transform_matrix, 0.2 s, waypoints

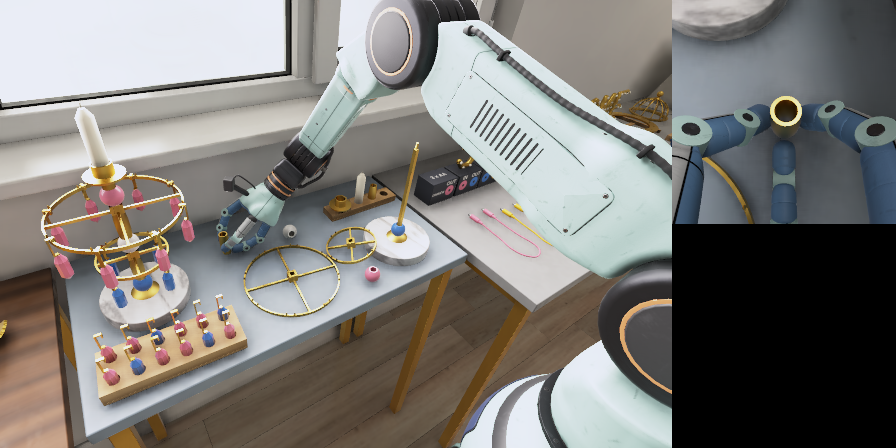R 588 192 34, 10 68 -73, 81 -48 -34, 22, tips 0 -17 146, 16 10 146, -19 11 147. Base. Camera -16 363 574, 63 -46 -62, -54 -84 7
matrix: 0.578 0.809 0.103 0.588 0.554 -0.482 0.679 0.192 0.599 -0.336 -0.727 0.034; gripper: 0.022; thumb: 0.000 -0.017 0.146; index: 0.016 0.010 0.146; middle: -0.019 0.011 0.147
base: 0.000 0.000 0.000

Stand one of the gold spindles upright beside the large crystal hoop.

matrix: 0.578 0.810 0.103 0.588 0.554 -0.482 0.679 0.192 0.599 -0.335 -0.727 0.031; gripper: 0.007; thumb: 0.000 -0.013 0.144; index: 0.012 0.005 0.144; middle: -0.018 0.011 0.147
